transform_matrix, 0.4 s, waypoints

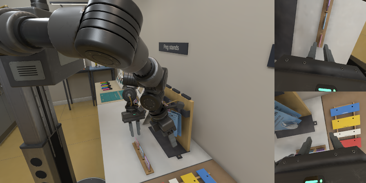R 567 -223 152, 33 10 -94, 31 -95 0, 60. L 424 -78 79, 8 -25 -97, -95 -31 0, 24. Base. Camera 448 -710 543, 0 94 -34, 100 -2 -5
right matrix: 0.893 0.308 0.327 0.567 0.291 -0.951 0.102 -0.223 0.343 0.004 -0.939 0.152; gripper: 0.060
left matrix: 0.298 -0.951 0.079 0.424 -0.919 -0.308 -0.247 -0.078 0.259 0.001 -0.966 0.079; gripper: 0.024
base: 0.000 0.000 0.000

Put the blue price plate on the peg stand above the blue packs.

right matrix: 0.896 0.310 0.317 0.567 0.292 -0.951 0.104 -0.224 0.334 -0.001 -0.943 0.152
left matrix: 0.297 -0.951 0.080 0.427 -0.919 -0.308 -0.248 -0.088 0.261 0.000 -0.965 0.040
